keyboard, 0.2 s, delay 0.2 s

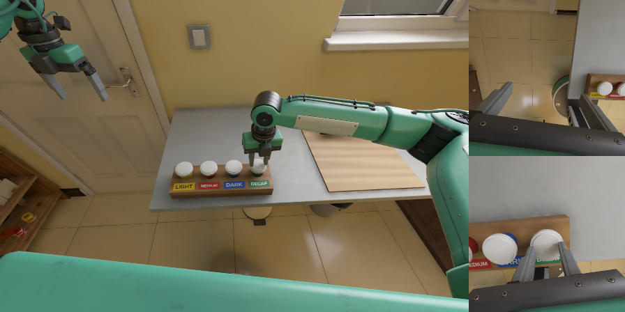R 82 478 382, 1 100 0, 99 -1 14, 38. L -417 271 452, 0 100 0, 100 0 -9, 110. Base. Camera 582, 0 76 65, 100 0 0

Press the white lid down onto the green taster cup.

R> f5 s1 x4
